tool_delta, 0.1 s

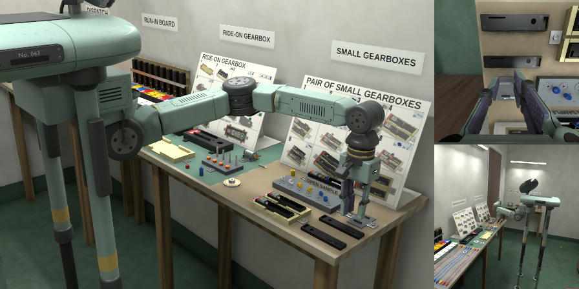R 342 581 999, 0 100 0, -64 0 77, 27. Base. Camera 628, 0 37 93, 100 1 0

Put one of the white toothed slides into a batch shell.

R522532473504501500495 B500500500
